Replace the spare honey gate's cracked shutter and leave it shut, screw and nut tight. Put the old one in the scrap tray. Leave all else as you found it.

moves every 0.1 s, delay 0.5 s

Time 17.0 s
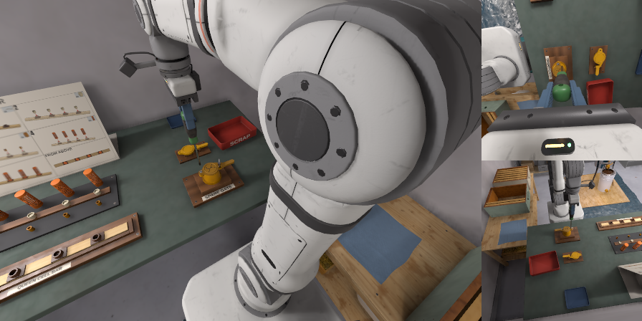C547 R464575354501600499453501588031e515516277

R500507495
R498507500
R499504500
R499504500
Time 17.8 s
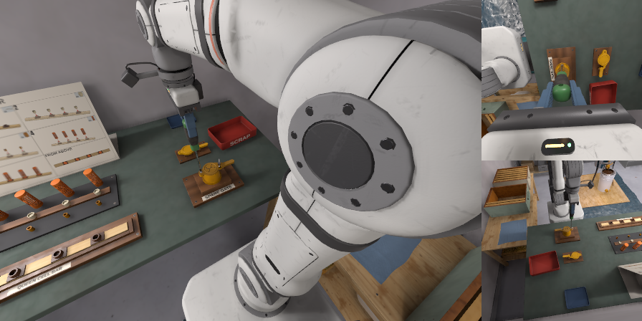C547 R465578350500600500452500588031e518516273

R500508500500471499500
R500508500500463500500
R500508500500463499500
R499508500500476499500
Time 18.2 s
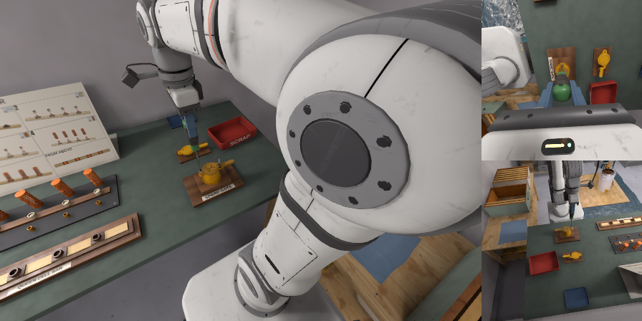C547 R465579350500600500452500588031e518516273

hold
hold
hold
R499507500500477499500
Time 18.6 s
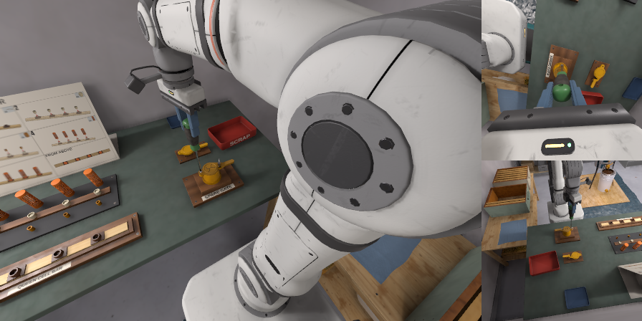C547 R465578350499600500418499557031e518516273

R499506499500454499500
R499505499500443500500
R499505500500443500500
R499505500499443500500
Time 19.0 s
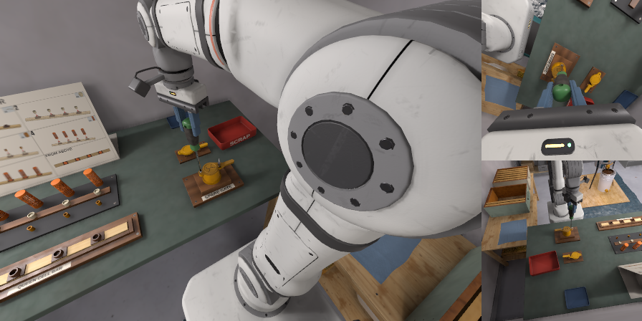C547 R465578350500600500413500550031e518516273

R499505500499443500500
R499505500500443500500
R499505499500443500500
R499505500499442500500
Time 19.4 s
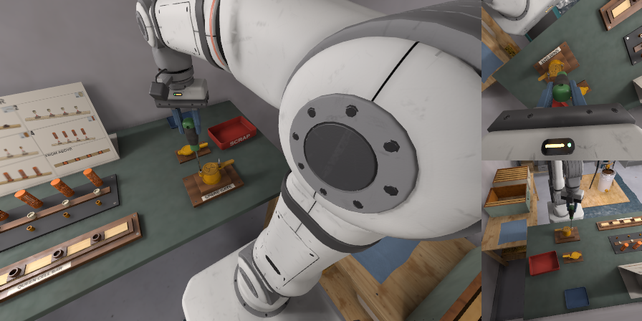C547 R466578350500600501400500491031e518516273

R499505500499442500500
R499505500499443500500
R498505499499443500500
R498505500499443500500
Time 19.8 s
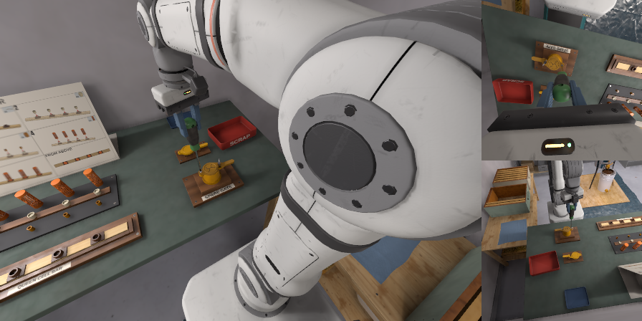C547 R466578350500600501437501422031e518516273

R498505500499443499500
R498505499499443500500
R498505499499442500500
R499505499499442500500
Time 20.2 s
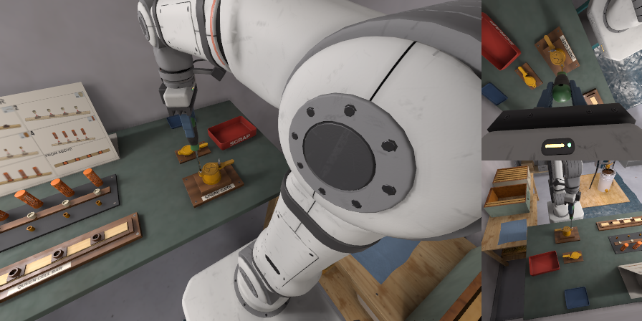C547 R466578350500600501513501401031e518516273

R498505499499443499500
R498505499499443499500
R499504499499446499500
R499500499499465499500
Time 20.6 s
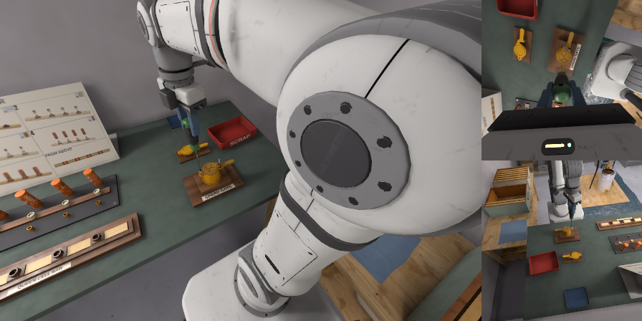C547 R465578351500600501587501450031e518516273

R499496499499490499500
R500495499500522499500
R500497499500547500500
R500500499500559500500
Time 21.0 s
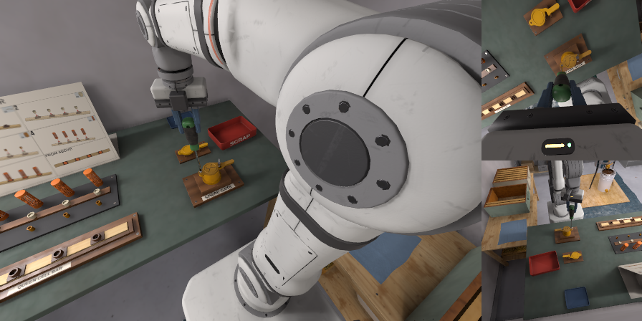C547 R465578351500600501598500518031e518516273

R500501500500562500500
R500500499500562499500
R500500499500562499500
R499500499500563499500
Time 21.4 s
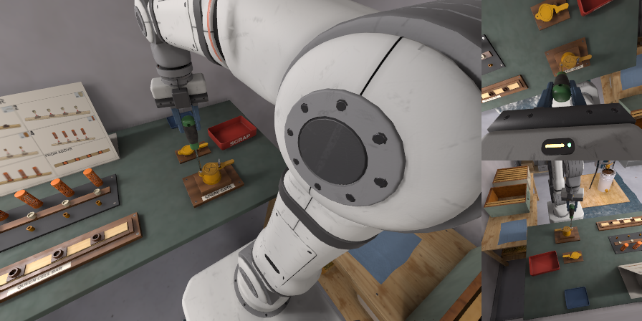C547 R465577350500600500599500516031e518516273

R499501499500563500500
R499500499500562500500
R499500498500562500500
R499500498500563499500
